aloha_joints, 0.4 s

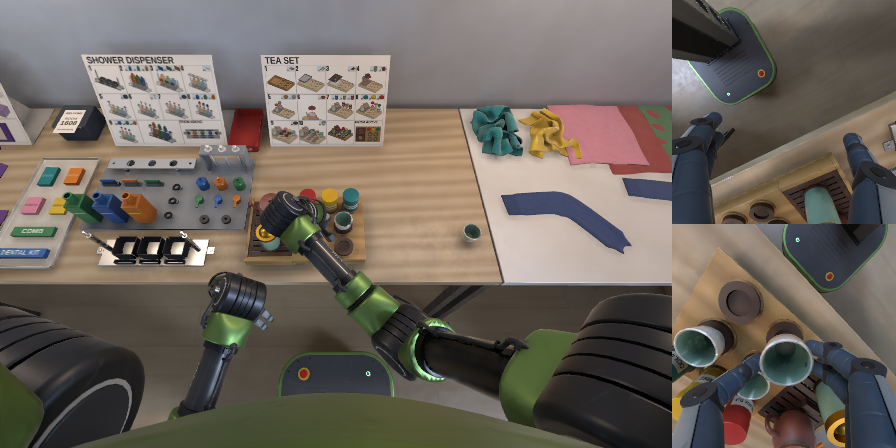R joints -45 14 88 -41 -98 -101, 469 62 911, 0 -1 -100, -74 67 -1, 42, tips 0 -29 145, 12 30 146, -12 30 147. L joints -17 -33 134 -37 -87 -111, 282 230 917, 0 0 -100, 58 82 -1, 126, tips 0 75 145, 12 -74 146, -12 -74 146. Torso joints 707. Base. Head 0 62. Camera 96 1 1694, 47 0 -88, 0 -100 0
[-0.293, -0.585, 2.338, -0.654, -1.513, -1.933, 1.00, 0.000, 0.075, 0.145, 0.012, -0.074, 0.146, -0.012, -0.074, 0.146, -0.779, 0.249, 1.544, -0.713, -1.708, -1.759, 0.34, 0.000, -0.029, 0.145, 0.012, 0.030, 0.146, -0.012, 0.030, 0.147, 0.707, 0.000, 0.000, 0.000, -0.001, 1.082]

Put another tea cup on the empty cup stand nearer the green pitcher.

[-0.293, -0.585, 2.338, -0.654, -1.512, -1.933, 1.00, 0.000, 0.076, 0.145, 0.012, -0.074, 0.147, -0.012, -0.074, 0.147, -0.776, 0.247, 1.477, -0.708, -1.654, -1.716, 0.22, 0.000, -0.006, 0.137, 0.012, 0.010, 0.141, -0.012, 0.010, 0.141, 0.707, 0.000, 0.000, 0.000, -0.002, 1.081]
